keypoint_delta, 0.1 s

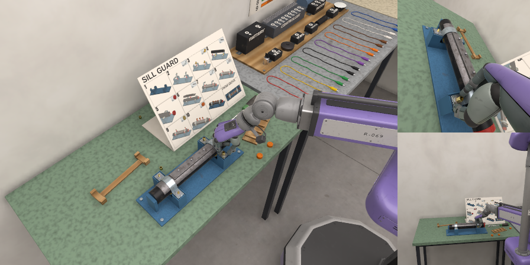R 69 850 655, -1 100 0, -100 -1 0, 4, tips 15 30 122, 16 64 122, 6 36 86, -8 31 76, -18 32 69. Base. Camera 929, -2 75 66, 100 2 0

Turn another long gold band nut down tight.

R499500500504500506496500496t500500500i499506500m500500500r500501502l501501502 B500500500
